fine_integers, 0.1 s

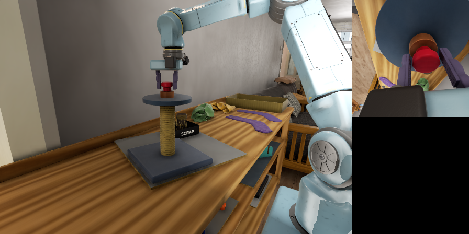R 537 -38 291, 0 -1 -100, 93 36 0, 46. Camera 127 489 361, 58 -77 -26, -80 -60 0
53697,-3843,29073,17728,25919,-87,4648

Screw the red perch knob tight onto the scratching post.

54247,-4583,29073,11850,29155,-129,4647
